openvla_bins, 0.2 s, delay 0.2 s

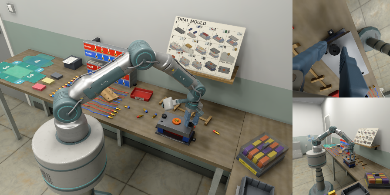R 239 155 1369, -10 82 57, -95 10 -30, 41. Camera 1059, 2 -80 -60

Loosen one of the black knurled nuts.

131 124 133 126 200 182 116
